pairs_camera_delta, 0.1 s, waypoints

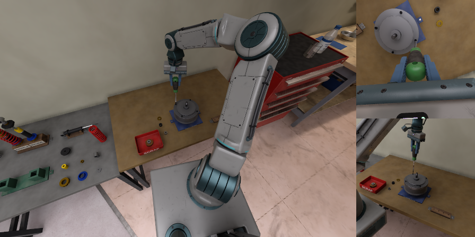R -14 -194 760, -1 59 81, -100 -1 0, 31. Base. Head -12 55. Camera 797, 0 -57 -82

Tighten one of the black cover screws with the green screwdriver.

position x=+1 y=+0 z=+0 rotation rx=+0.1 ry=-18.1 rz=-25.8 grip=-9 | base forward=+0 left=+0 turn_left=+0.0 | head pan=+0.1 tilt=+0.0
